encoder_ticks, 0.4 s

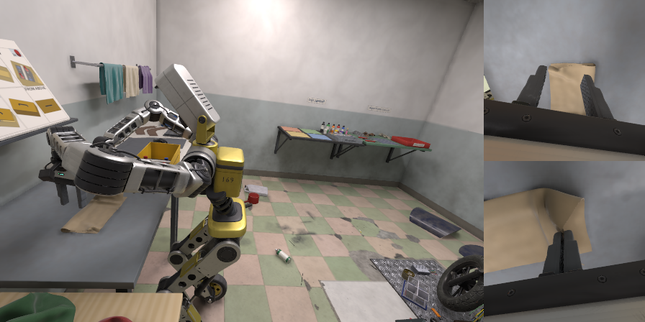R joints 116 5 -123 88 -59 64 -113, 438 3 870, 0 0 -100, 2 -100 0, 2. L joints 131 54 -121 108 -67 87 127, 409 256 972, 0 0 -100, 98 -17 0, 49. Torso joints 318. Base. Camera -33 876 1400, -9 -93 -35, -99 5 13
3373,2110,650,3048,1374,2780,757,2,3538,2664,674,3275,1285,3040,3489,49,318,0,0,2048

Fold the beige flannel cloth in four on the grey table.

3365,2104,648,3045,1370,2775,761,6,3538,2664,674,3275,1285,3040,3489,49,318,0,0,2048
